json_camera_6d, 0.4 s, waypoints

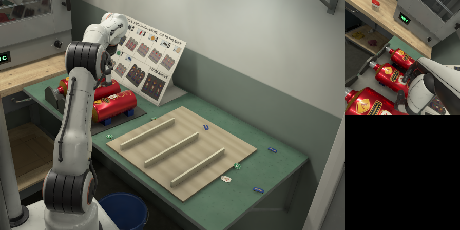R -294 -120 1684, 10 92 38, -66 -23 71, 15, tips 24 41 155, 25 92 156, 8 61 105, -14 57 94, -31 55 84. Base. Camera 949, 7 -83 -55
{"arm": {"position": [-0.294, -0.120, 1.684], "rotation": [-0.744, 0.320, -0.586, -0.661, -0.228, 0.715], "gripper": 0.015, "thumb": [0.024, 0.041, 0.155], "index": [0.025, 0.092, 0.156], "middle": [0.008, 0.061, 0.105], "ring": [-0.014, 0.057, 0.094], "little": [-0.031, 0.055, 0.084]}, "base": [0.000, 0.000, 0.000]}

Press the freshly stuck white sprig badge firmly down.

{"arm": {"position": [-0.288, -0.126, 1.675], "rotation": [-0.744, 0.320, -0.587, -0.661, -0.223, 0.716], "gripper": 0.018, "thumb": [0.024, 0.038, 0.155], "index": [0.023, 0.096, 0.157], "middle": [0.008, 0.062, 0.106], "ring": [-0.014, 0.057, 0.093], "little": [-0.030, 0.055, 0.084]}, "base": [0.000, 0.000, 0.000]}
